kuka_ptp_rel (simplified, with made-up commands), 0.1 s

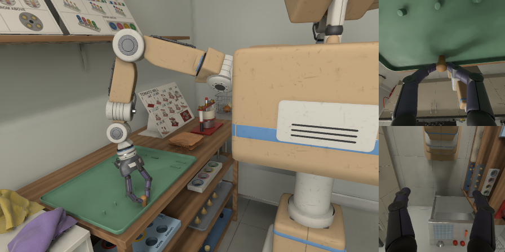R joints 141 -10 -100 90 -68 49 105, 283 14 329, 0 0 -100, 0 100 0, 126, tips 0 -74 146, 0 74 147. L joints 46 127 -145 106 -7 23 -127, -169 502 38, -3 -31 -95, 100 -9 0, 17, tips 0 16 145, 0 -17 146. Torso joints 543. Base. Camera -685 26 518, 83 46 -33, 47 -88 -5

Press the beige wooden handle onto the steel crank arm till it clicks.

L: PTP_REL {A1 -1.67, A2 0.86, A3 1.30, A4 0.80, A5 -0.06, A6 0.52, A7 -0.15}
L: GRIP(1.6)
